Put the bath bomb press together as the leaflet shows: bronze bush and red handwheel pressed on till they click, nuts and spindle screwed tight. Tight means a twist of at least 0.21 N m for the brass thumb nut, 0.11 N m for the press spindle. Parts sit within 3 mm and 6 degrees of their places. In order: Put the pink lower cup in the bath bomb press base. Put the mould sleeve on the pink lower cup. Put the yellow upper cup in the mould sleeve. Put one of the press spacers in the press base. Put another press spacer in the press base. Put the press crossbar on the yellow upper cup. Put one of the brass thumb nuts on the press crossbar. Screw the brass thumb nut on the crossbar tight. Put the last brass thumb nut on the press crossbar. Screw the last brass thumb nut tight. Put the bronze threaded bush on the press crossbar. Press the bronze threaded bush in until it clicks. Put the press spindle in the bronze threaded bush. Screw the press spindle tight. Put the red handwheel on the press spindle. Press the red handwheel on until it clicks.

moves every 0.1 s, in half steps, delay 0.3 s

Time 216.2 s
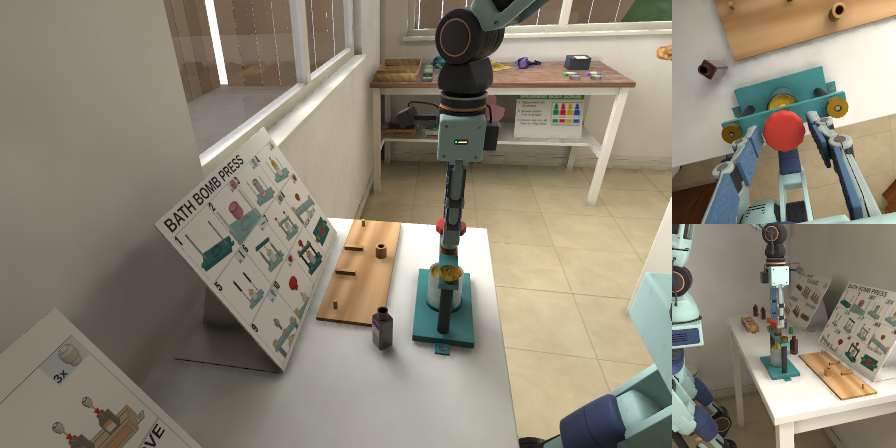C530 R540588394500600501522499597058e589468341

R500496500
hold
R500500500500500500460
R500500500500500500460
R500500500500500500460
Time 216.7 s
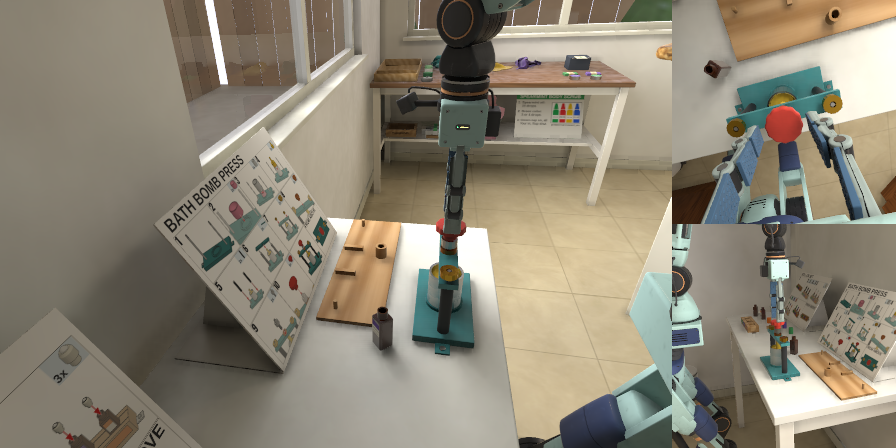C530 R540583394500600501522499597058e592467340

R500500500500500500460
R500500500500500500468
hold
hold
hold
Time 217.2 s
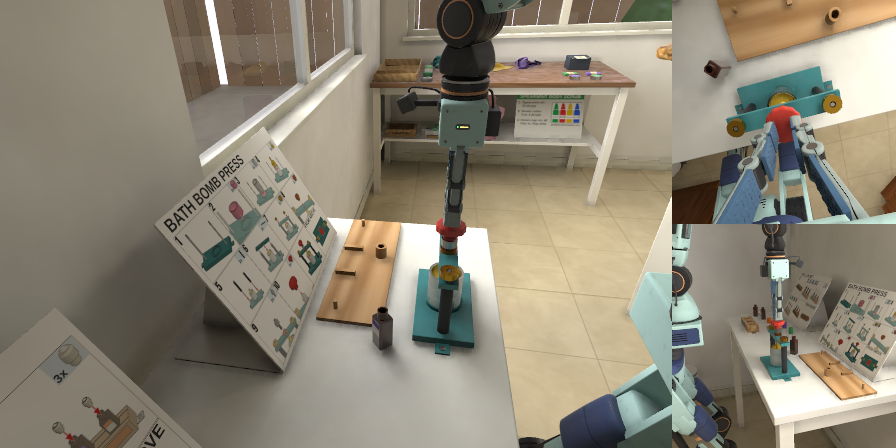C530 R540583394500600501522499597011e592467340

R500504500
R500510500
R500514500
R500512500
R500508500
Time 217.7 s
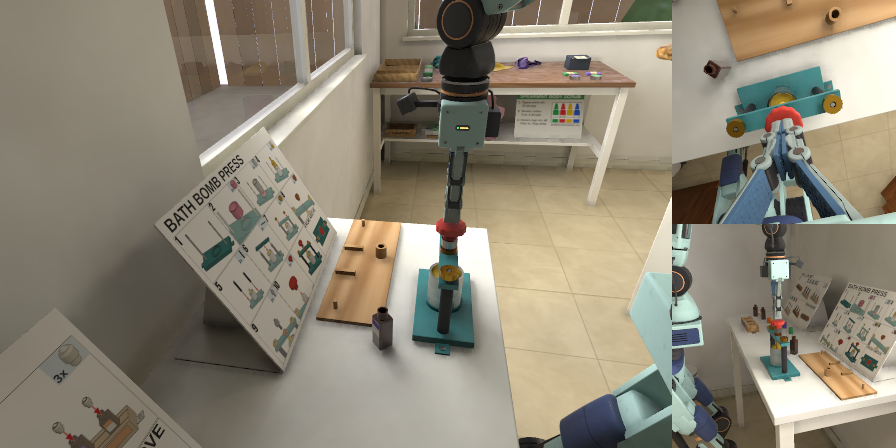C530 R540584394500600501522499597000e592467340

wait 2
R500514500
R500520500
R500524500
R500526500
R500528500
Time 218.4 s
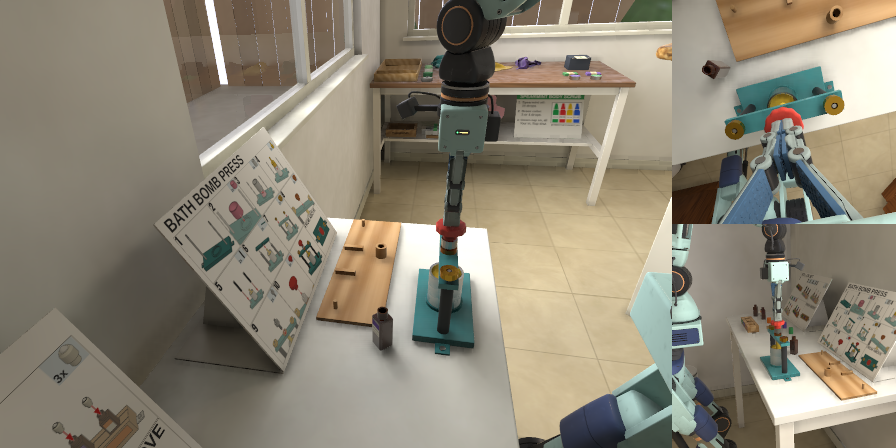C530 R540585394500600501522499597000e590467341

hold
hold
R500516500
R500504500500500500510
R500490500500500500503
R500474500500500500525
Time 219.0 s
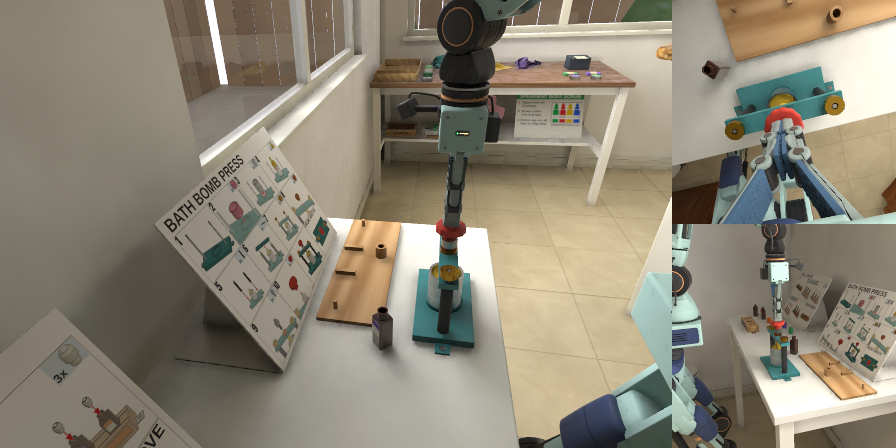C530 R540585394500600501522499597000e590467341

R500462500
R500458500500500500540
R503456497500500500536
R508456492500500500540
R519452483500500500528
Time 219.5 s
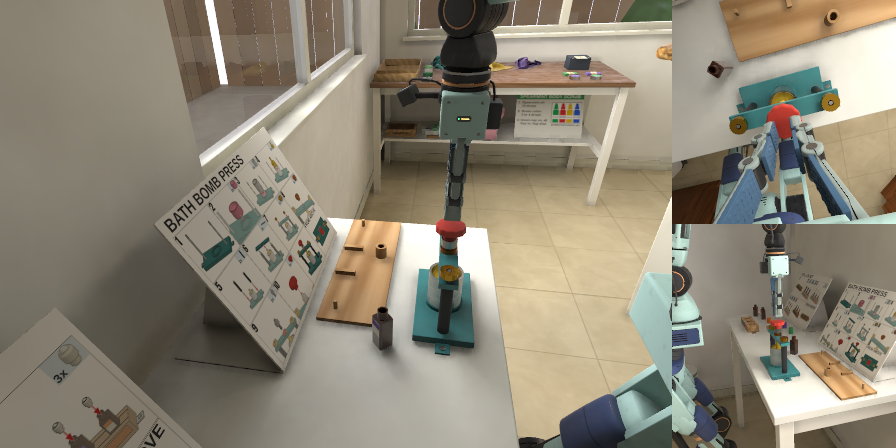C530 R540579394500600501523499597024e593467339

R526452479
R519470485
hold
hold
hold
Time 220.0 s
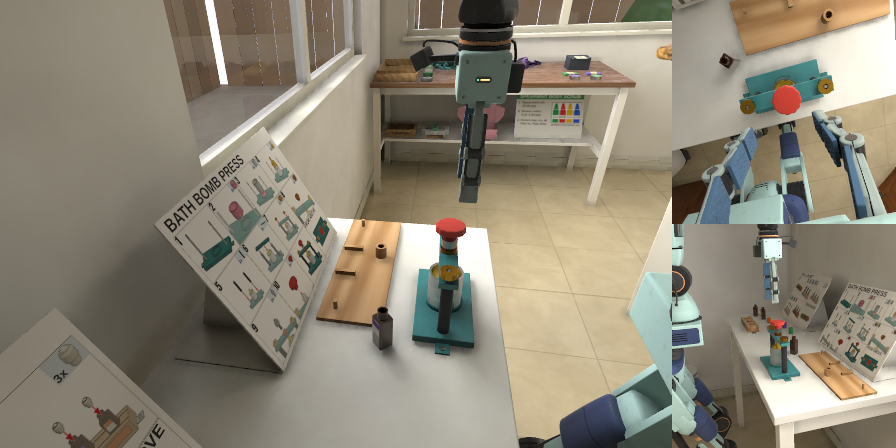C530 R544567390499600501523499597073e605465336

Re504500507
R513488493500500500519
R532462472e576502506
R547448464500500500528
R542456469
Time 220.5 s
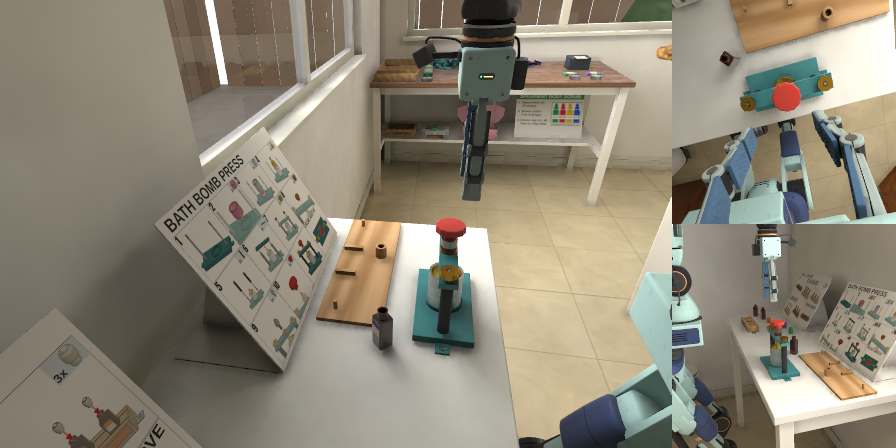C530 R544566390500600501522499597073e606465336

R524474480
R508490492
hold
R500500500
hold
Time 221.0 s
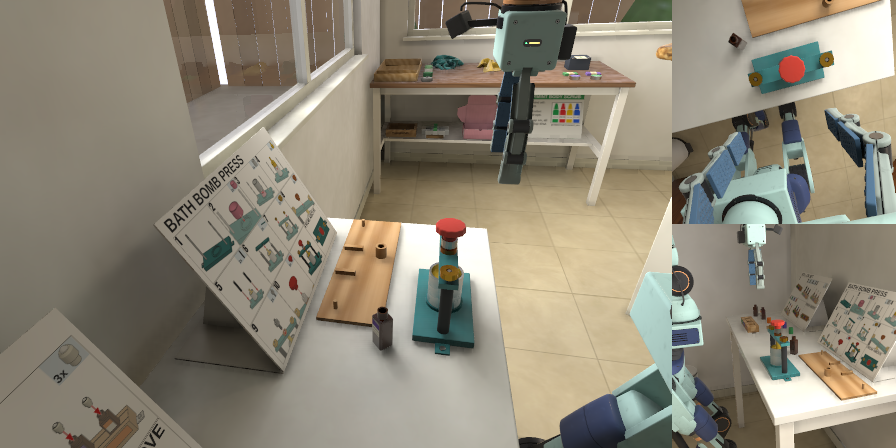C530 R553557382499600501522499597101e625466336

hold
hold
hold
hold
hold
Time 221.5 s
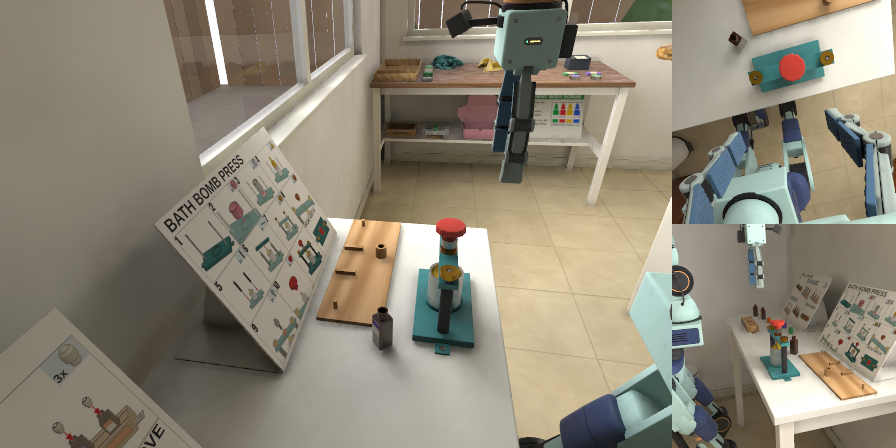C530 R553556382500600501522499597101e625467336

hold
hold
hold
hold
hold
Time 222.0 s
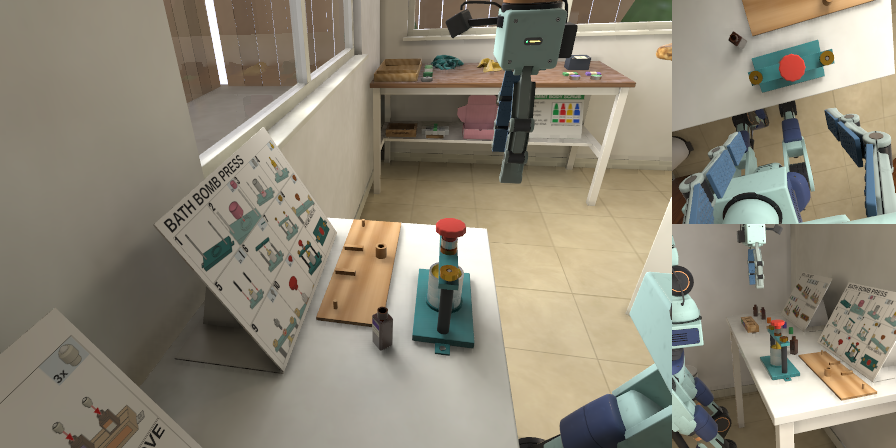C530 R553556382500600501522499597101e625466336

done
